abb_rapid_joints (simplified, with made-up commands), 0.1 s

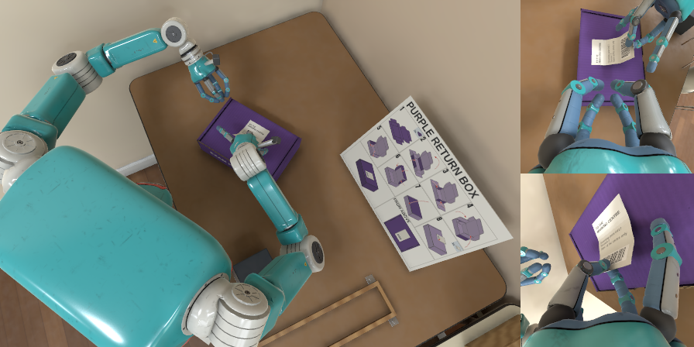R joints 35 18 -41 120 -155 88 59, 432 -17 125, 49 43 -76, -84 1 -53, 0, tips 0 -3 122, 76 0 122, 0 6 123, -83 0 119. L joints 57 42 -43 83 -75 77 -91, 499 108 172, -14 -70 -70, -62 -49 62, 18, tips 0 16 123, 15 0 123, 0 -15 123, -15 0 123. Torso joints 413. Base. Camera 109 -288 1018, 27 18 -94, 54 -84 -1
T_ROB_R: MoveAbsJ [35.1,17.8,-41.2,120.4,-154.9,88.2,58.9], v10, fine, tool0;
T_ROB_R: g_MoveTo 0.0;
T_ROB_R: Set_thumb [0.0,-3.1,122.2];
T_ROB_R: Set_index [75.8,0.0,121.8];
T_ROB_R: Set_middle [0.0,5.7,122.7];
T_ROB_R: Set_ring [-82.6,0.0,119.1];
T_ROB_L: MoveAbsJ [57.2,41.8,-42.9,82.9,-74.8,76.9,-90.8], v10, fine, tool0;
T_ROB_L: g_MoveTo 17.8;
T_ROB_L: Set_thumb [0.0,15.7,123.0];
T_ROB_L: Set_index [15.3,0.0,123.1];
T_ROB_L: Set_middle [0.0,-15.5,122.9];
T_ROB_L: Set_ring [-15.4,0.0,122.7];
Set_torso [413.3];
Set_base [0.0,0.0,0.0];

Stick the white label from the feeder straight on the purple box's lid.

T_ROB_R: MoveAbsJ [35.2,17.7,-41.1,120.4,-154.8,88.3,58.8], v10, fine, tool0;
T_ROB_R: Set_thumb [0.0,6.0,116.5];
T_ROB_R: Set_index [76.6,0.0,121.2];
T_ROB_R: Set_middle [0.0,-9.7,113.2];
T_ROB_R: Set_ring [-84.9,0.0,117.7];
T_ROB_L: MoveAbsJ [57.6,39.1,-44.5,82.1,-76.5,75.1,-90.0], v150, fine, tool0;
T_ROB_L: Set_thumb [0.0,15.8,123.1];
T_ROB_L: Set_index [15.3,0.0,122.9];
T_ROB_L: Set_middle [0.0,-15.7,122.7];
T_ROB_L: Set_ring [-15.8,0.0,122.6];
Set_base [-0.1,0.0,0.0];
